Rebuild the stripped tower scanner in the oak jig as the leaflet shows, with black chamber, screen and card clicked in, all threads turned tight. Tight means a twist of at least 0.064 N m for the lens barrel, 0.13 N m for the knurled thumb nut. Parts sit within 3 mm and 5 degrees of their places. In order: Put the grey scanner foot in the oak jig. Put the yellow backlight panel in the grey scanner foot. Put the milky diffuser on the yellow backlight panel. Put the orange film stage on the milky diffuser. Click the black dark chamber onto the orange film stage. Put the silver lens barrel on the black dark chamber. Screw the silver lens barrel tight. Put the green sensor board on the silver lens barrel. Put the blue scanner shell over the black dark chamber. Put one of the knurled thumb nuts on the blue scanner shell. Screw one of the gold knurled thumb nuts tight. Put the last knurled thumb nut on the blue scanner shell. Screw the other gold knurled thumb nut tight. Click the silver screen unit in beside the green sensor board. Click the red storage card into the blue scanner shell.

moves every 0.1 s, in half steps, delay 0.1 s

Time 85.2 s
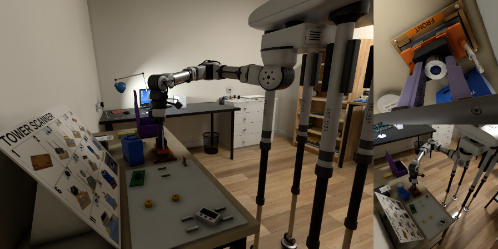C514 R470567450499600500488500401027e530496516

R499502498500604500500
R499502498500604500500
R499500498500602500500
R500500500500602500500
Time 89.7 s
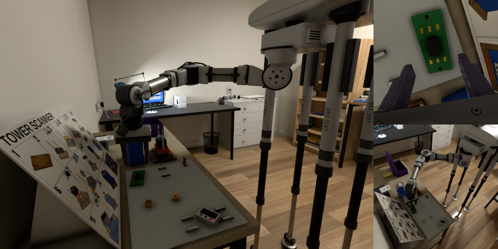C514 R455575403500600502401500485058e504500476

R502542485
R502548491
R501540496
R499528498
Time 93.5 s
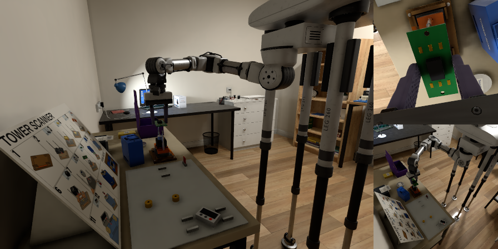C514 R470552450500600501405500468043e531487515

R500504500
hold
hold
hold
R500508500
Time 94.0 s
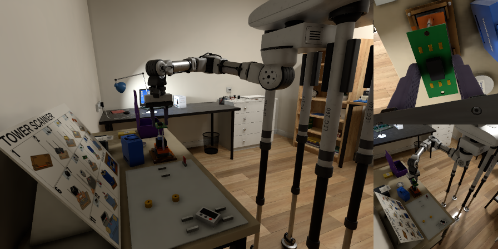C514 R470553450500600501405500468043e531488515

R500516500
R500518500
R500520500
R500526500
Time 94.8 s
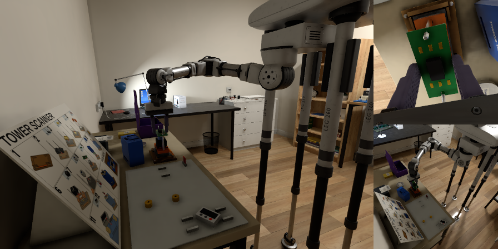C514 R470562450500600501405501468043e530492515

hold
hold
R500502500500500500533
hold
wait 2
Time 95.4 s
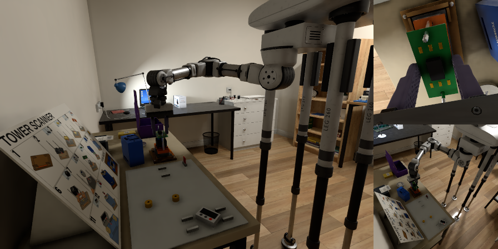C514 R470563450500600501405500468043e530492516

hold
hold
hold
hold
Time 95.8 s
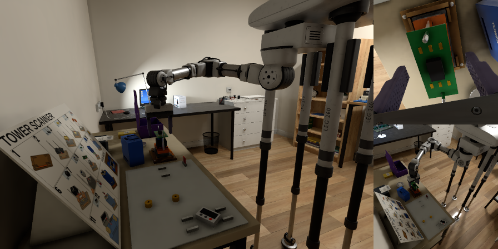C514 R470563450500600501405500468076e530493516

R496488499
R489468499500498500500
R469460500500494500500
R436468500500488500500
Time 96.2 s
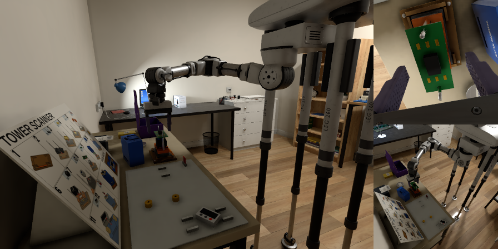C514 R467558450500600501406500466076e529490514

R409480499500484500500e458510457
R398490498500480500500
R398494498500480500500
R401496499501482502500
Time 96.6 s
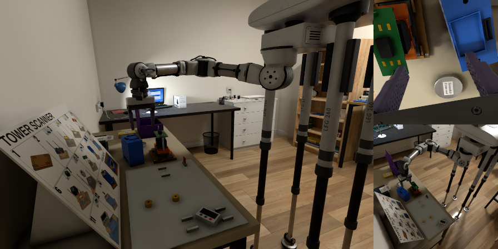C514 R449555451501600501410501455076e521492506

R421504500501486502500
R451518501501490502500
R475522500
R490514501
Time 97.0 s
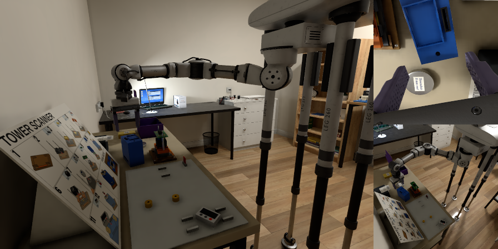C514 R434558451500600501415501447076e513495494

hold
hold
R500500500
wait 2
R504512493
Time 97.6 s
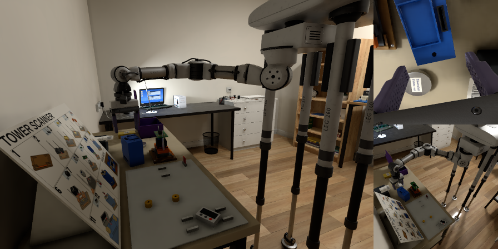C514 R434558451500600502415501447076e512496494

R509528487
R507542488
R504548493
R503542495
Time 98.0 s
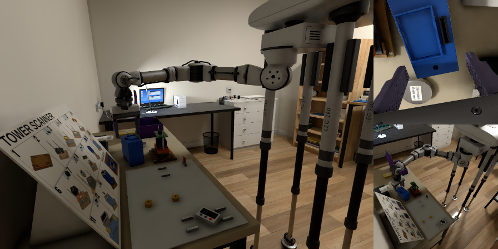C514 R435565449500600502415501447076e512498494

R501528498
R500516500
hold
R500502500
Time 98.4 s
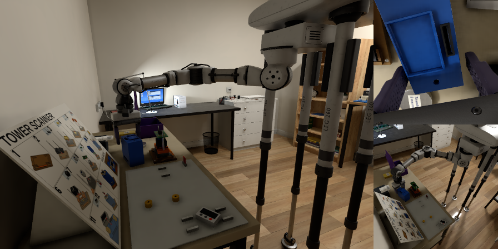C514 R436571448500600502415501447076e512501494

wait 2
R500500500500498500460
R500500500500498500460
R500500500500500500460
R500500500500500500460
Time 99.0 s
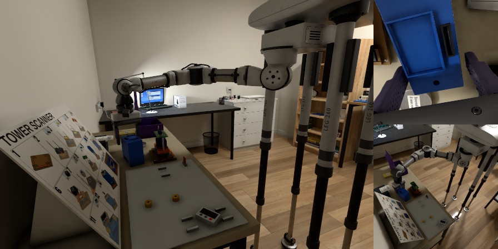C514 R436571448500600502415501447068e512501494

R500500500500500500490
R500500500500500500490
R500496500500500500490
R500474500
R502448501
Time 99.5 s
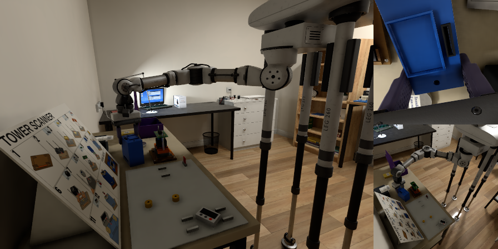C514 R436570448500600502415501447058e512501494

R511420503500502500500
R520400507500504500500
R535396514499508498500
R550404518499512498500
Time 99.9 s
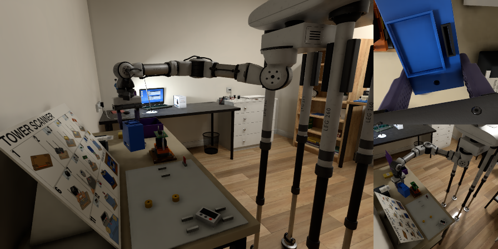C514 R439552449499600502414500449058e514493496

R569422527500516500500
R585440533500518500500e561466565
R592456536499520498500
R588470535499520498500
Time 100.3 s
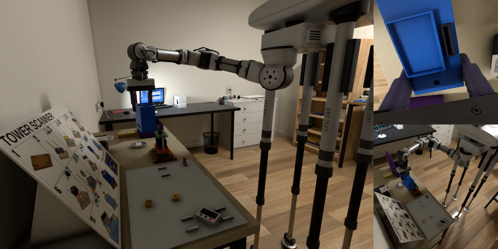C514 R454536455499600502409500459058e524483507

R565492526499516498500
R539512515499510498500
R518516506
R507508502
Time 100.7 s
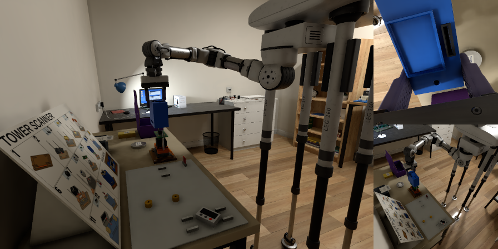C514 R466535460500600502405500469058e535480517

hold
hold
hold
R500516500
R500532500498500501500
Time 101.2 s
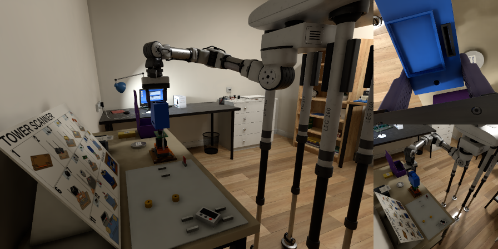C514 R467535460500600502405500469058e536480517

R500548500
R500560500
R500566500
R500564500
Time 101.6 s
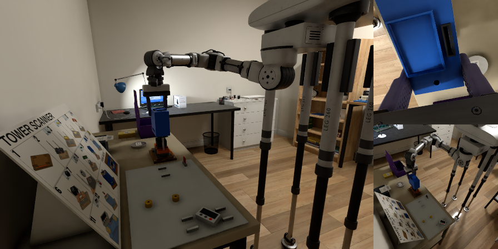C514 R467545460500600501405500469058e535485518

R500554500
R500542500
R500528500
R500518500
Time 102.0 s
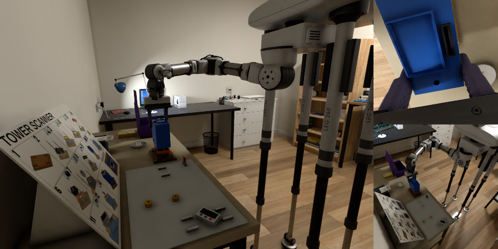C514 R467558460500600501405500469058e534491519

R500508500
hold
hold
R500512500
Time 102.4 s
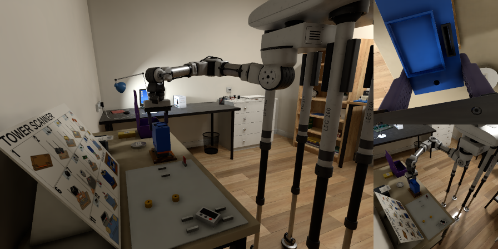C514 R467560460500600501405500469058e534491519

R500524500
R500526500
R500520500
R500512500
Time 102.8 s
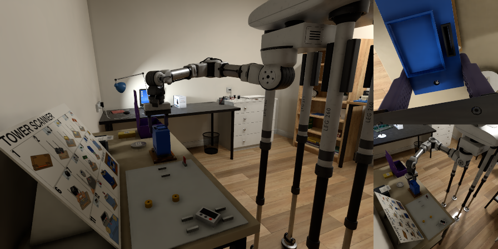C514 R467564460500600501405500469058e533493519

hold
hold
R500502500500500500510
hold
hold
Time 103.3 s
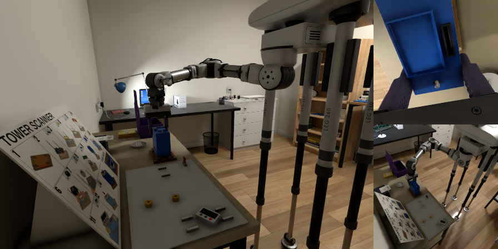C514 R467565460500600501405500468059e533494519

hold
R500486500
R501464498
R504440491500494500500
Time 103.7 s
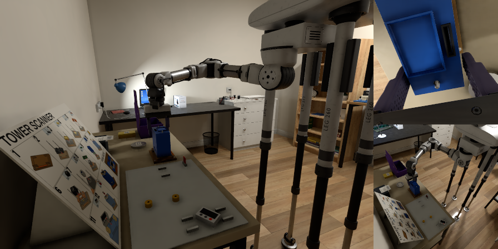C514 R467565460500600501405500469068e533494519

R505418480500484500500e500470494
R510422460500466500500e492472486
R516450436500448500500
R518482421500436500500
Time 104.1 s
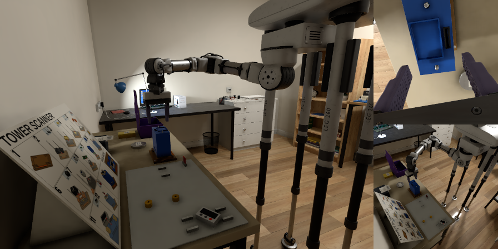C514 R468549455499600501410500456068e533487517

R521506416500432500500
R521520416500432500500
R521522416500432500500
R521522416500432500500
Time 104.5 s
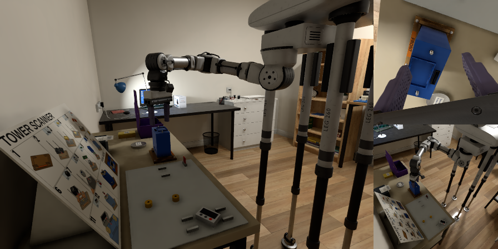C514 R472549437499600501442500419068e525488510

R521522416500432500500
R521522416499432498500
R521520416500432500500
R521520416500432500500
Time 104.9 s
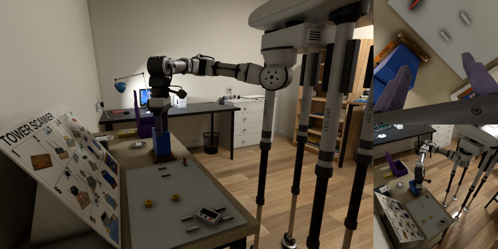C514 R476554419499600500489500401068e516491499

R523520415498432501500
R521520416498432501500
R521520416500430500500
R521522416500430500500
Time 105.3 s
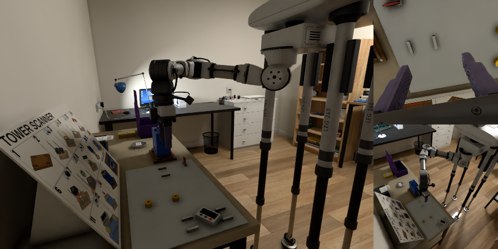C514 R481558400499600500540500408068e509495486

R521522416500432500500
R521520416500432500500
R521520416498432501500
R519524423498438501500e486526433
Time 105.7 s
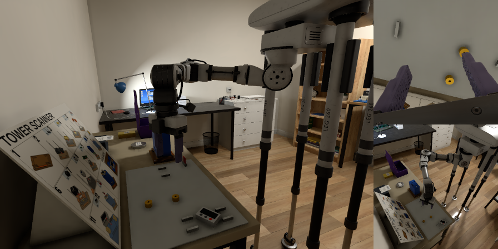C514 R485563382500600500581500441068e503498470

R516530436500448500500
R511538454500462500500
R506542476498480501500
R502534491
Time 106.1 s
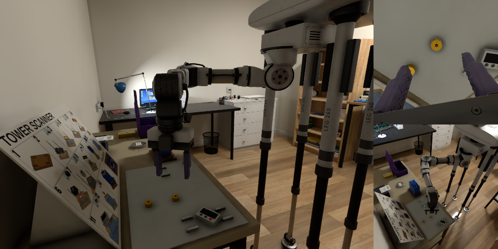C514 R489569368500600500597500476068e500503457

R499516498
R500504500500500500500
hold
hold
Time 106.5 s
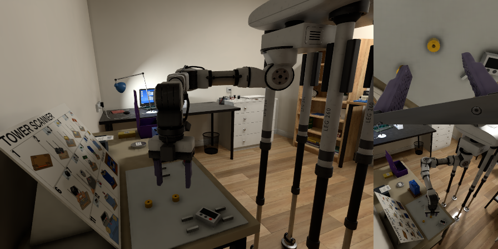C514 R489574366500600499598500479068e500505456

R500512508500500500466
R502526516
R502540516
R503546510
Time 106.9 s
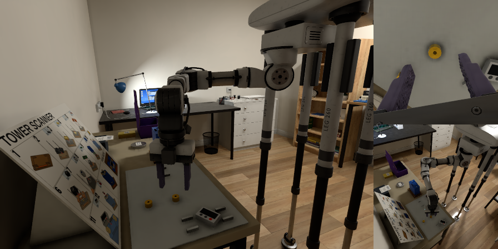C514 R489578369500600499598500479052e500507457

R502540506
R501528502
R500516500
hold
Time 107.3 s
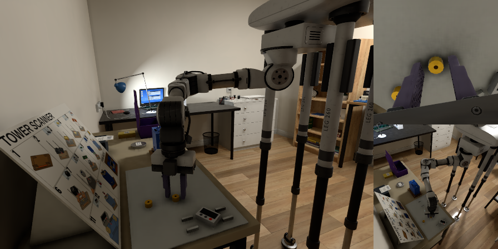C514 R490585370500600499598500479034e501511458

R500502500
hold
hold
hold
R500500500500500500466
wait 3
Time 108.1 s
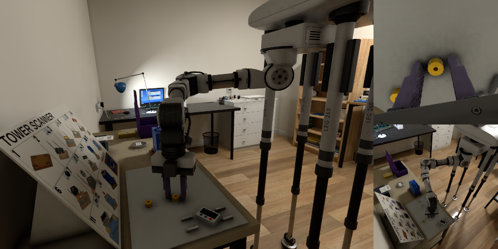C514 R490586370500600499598500479034e501511458

hold
hold
R500486500
R499464502
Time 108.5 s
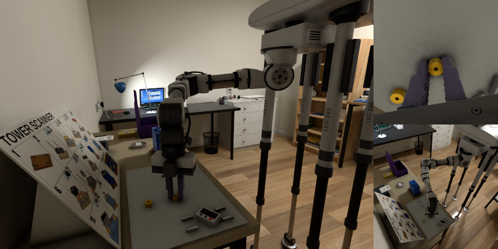C514 R490586370500600499598500479018e501511458

R495440514500492500500
R494422531500480500500
R485424554500464500500
R480442580500446500500
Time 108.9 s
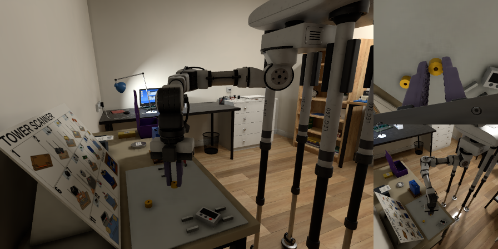C514 R489574373500600499599500486018e501505462

R476460595500436500500
R473468602502432499500
R471472603502430499500
R471472603502430499500e534498580
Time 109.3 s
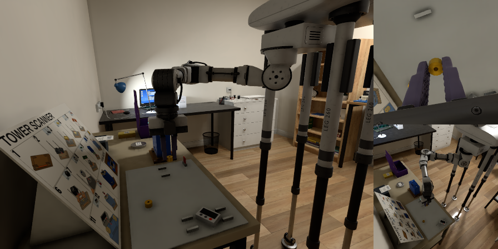C514 R484564392500600499595500530018e506499480

R473472602502430499500e537500577
R473472600500430500500e543490576
R471472601500430500500e543492567
R471470603502430499500
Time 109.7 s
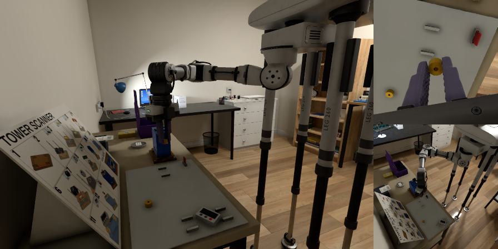C514 R477557417500600499562501578018e517498501

R473470602502430499500
R473472600500430500500
R471472601500430500500
R473472600502432499500
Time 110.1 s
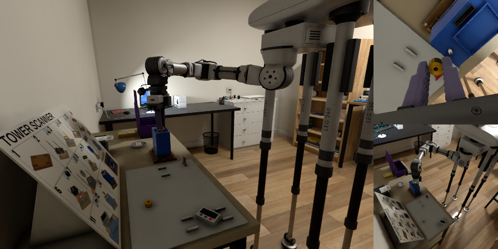C514 R472551437501600499522500598018e524497510

R475478593502438499500
R477490578500444500500
R484508556500460500500
R491528529501478502500
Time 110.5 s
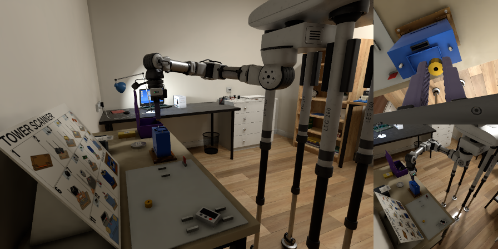C514 R467547457501600500475501597018e532497518

R497532511
R501518502
hold
hold
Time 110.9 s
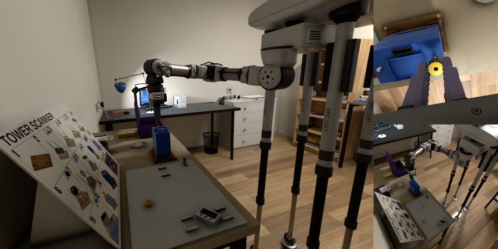C514 R466552461501600500466500594018e534499520

R499510498
R499520498
R499520498
R500514500
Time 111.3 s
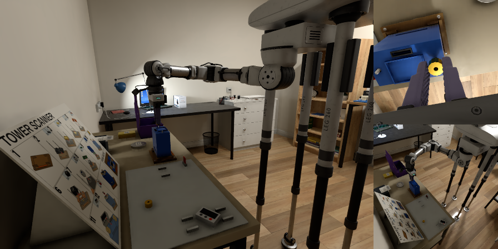C514 R466554461501600500466500594018e533501520

R500508500
hold
hold
R500502500502542499500
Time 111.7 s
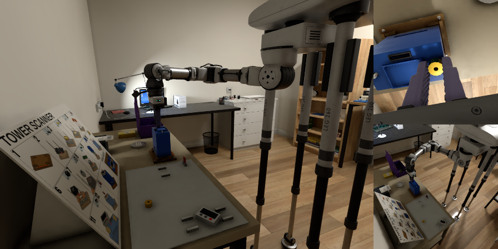C514 R466556461501600500466500594018e533501520

R501502502502586499500
R501502502500604500500
R501502502500606500500
R500502500499606498500
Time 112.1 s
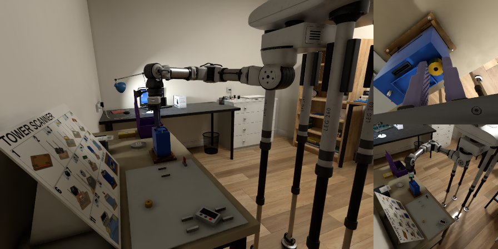C514 R466556461501600500526500597018e534500520

R500502500500606500500e500502500
R500502500500606500500
R500502500500606500500
R500502500500606500500
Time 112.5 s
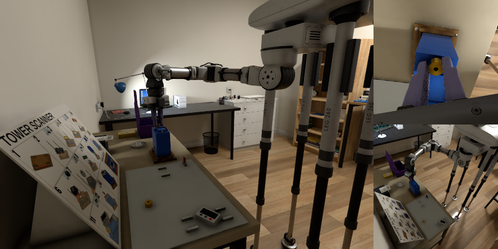C514 R466556461501600499582500558018e534500520

R500502500500606500500
R500502500500606500500
R500502500500606500500
R500502500500606500500
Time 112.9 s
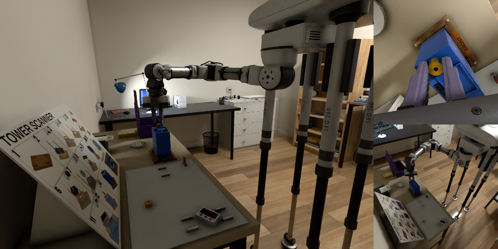C514 R466556461500600499596500473018e534497520

R500502500500606500500e502496501
R500502500500606500500
R500502500500606500500
R500500500500606500500
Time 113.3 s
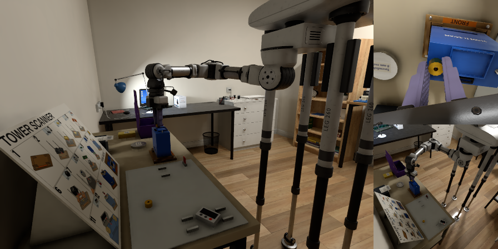C514 R466556461499600499548500413018e535496520

R500500500500606500500e500498500
R500500500500606500500
R500500500500606500500
R500500500500606500500
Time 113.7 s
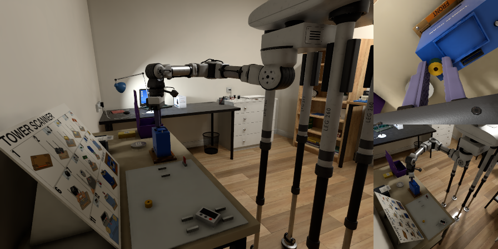C514 R467556461499600500472500404018e535494520

R500500500500606500500
R498500501500604500500
R498500501500604500500
R500500500500606500500
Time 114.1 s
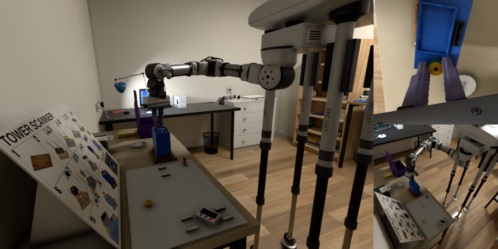C514 R466556461500600501412500452018e534491519

R500500500500606500500
R498500501500604500500e499494498
R498500501500598500500
R500500500500562500500
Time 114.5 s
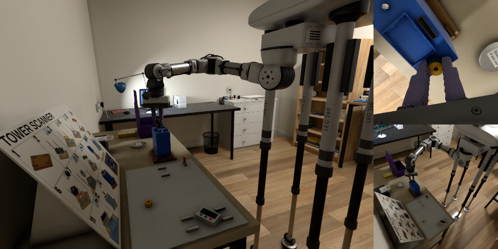C514 R466556461500600501402500519018e534489518

R500500500500524500500
hold
hold
R500500500500500500510
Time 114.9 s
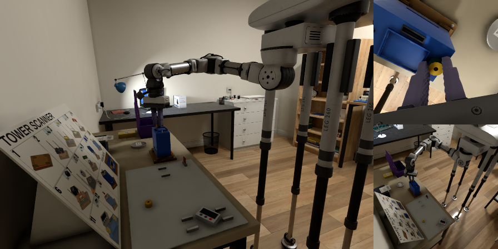C514 R466556461500600501411500546018e534488518

R500500500500500500509
hold
hold
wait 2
R500500500500492500500
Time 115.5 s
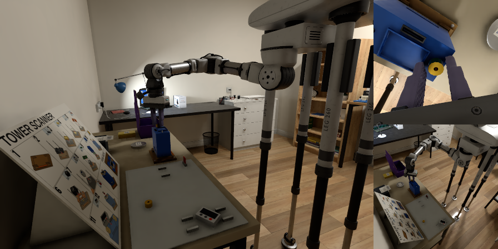C514 R466556461500600501411500545027e534488518

R500500500500456500500
R500500500500418500500
R501500502500398500500
R500500500500394500500
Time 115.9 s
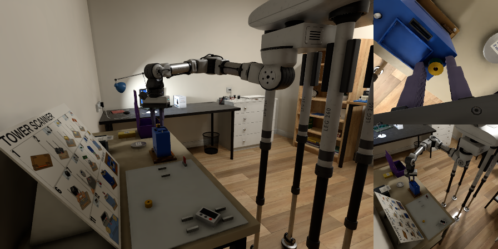C514 R466556461500600501401500515027e534489518

R502500499500394500500
R502500499500394500500
R501502502500394500500
R501502502500396500500
